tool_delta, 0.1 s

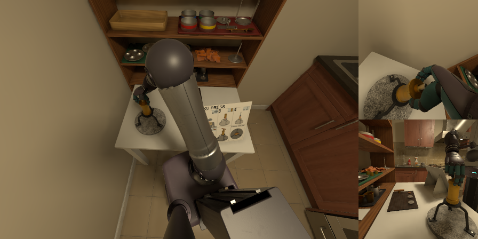R -229 597 489, 1 100 -1, -95 1 32, 51, tips 15 13 124, 23 79 125, 6 79 125, -10 41 57, -21 40 52. Base. Camera 835, 0 85 52, 100 0 0

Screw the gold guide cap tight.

R500498500500500561485t502525496i499488499m500488498r499501499l500501499 B500500500
